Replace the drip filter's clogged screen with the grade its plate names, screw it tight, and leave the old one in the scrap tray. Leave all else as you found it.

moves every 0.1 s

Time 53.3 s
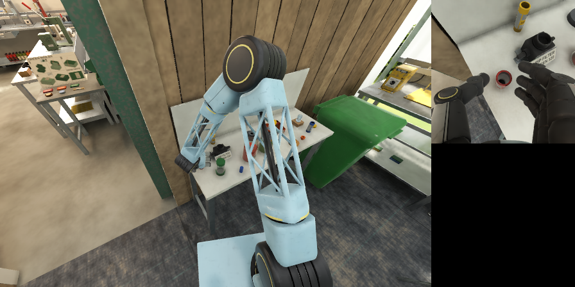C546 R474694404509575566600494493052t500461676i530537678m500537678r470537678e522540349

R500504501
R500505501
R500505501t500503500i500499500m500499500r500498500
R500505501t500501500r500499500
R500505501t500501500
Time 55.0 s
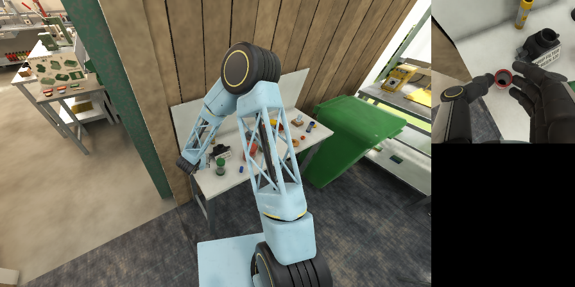C546 R474698405509575566600494493030t500472676i530524678m500526679r470523678e521544353

Rt500501500i500500499m500499500r500500499
Rt500502498i500502499m500497498r500501499
Rt500504497i500502499m500495497r500500499
R500497500t500505498
R500492500t500506499i500497500m500493499r500497500
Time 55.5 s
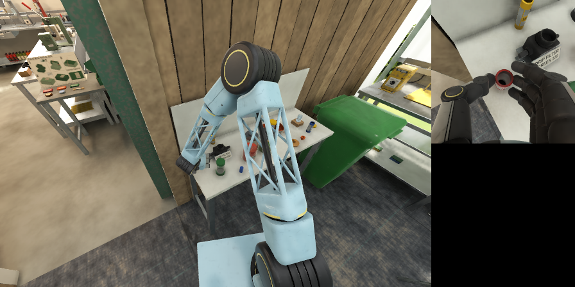C546 R474697405509575566600494493030t500474675i530523677m500527678r470523677e521543353

R500483500m500493498
R500474500
R501472500m500492498r500498500
R500479500t500506499i500499500m500491498
R500488501
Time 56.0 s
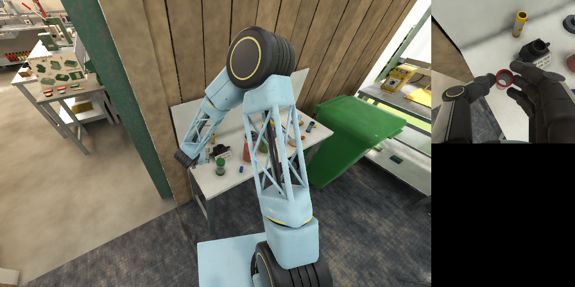C546 R474686405509575566600494493029t500474676i530520677m500527679r470519677e524535344

hold
hold
hold
R503496502
R508490506501499501500t500506498i500499500m500490497r500499500
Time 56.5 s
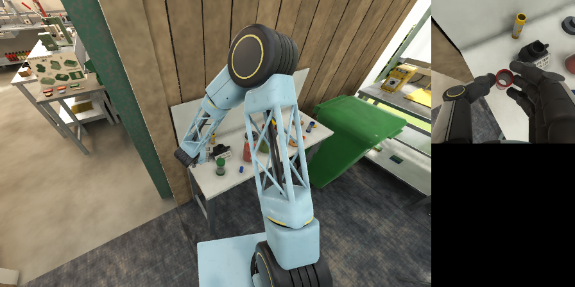C546 R475685406509575566600494493029t500475676i530520677m500527679r470519677e524533343

R515482512501497501500
R522475518500495500500
R528470523500494500500
R532468527500493500500e532479475
R536473531500491500500
